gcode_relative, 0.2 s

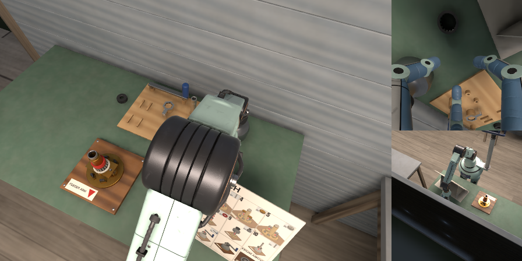R 526 9 135, 0 1 -100, -35 94 1, 58, tips 0 -37 146, 32 18 146, -32 19 146. Base. Camera 144 -37 867, 48 18 -86, 40 -92 4

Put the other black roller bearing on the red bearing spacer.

G91 G1 X-14.9 Y-34.0 Z-27.9 A0.0 B0.0 C-1.4 S58.1
